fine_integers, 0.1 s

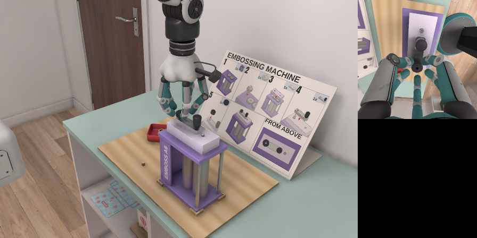R 573 -8 257, 0 0 -100, -64 77 0, 36, tips 0 -26 146, 25 -8 147, 16 21 147, -15 21 146, -25 -8 147. Base. Camera 74 -512 653, 60 61 -52, 72 -69 1
57342,-787,25676,-10595,29562,33,3593,0,-2629,14620,2520,-828,14656,1551,2079,14677,-1505,2079,14645,-2514,-817,14658,0,0,0

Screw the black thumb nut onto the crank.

57375,-777,24688,-12887,28652,29,3637,0,-2625,14624,2580,-862,14656,1549,2064,14681,-1507,2092,14641,-2538,-851,14657,3,-2,0
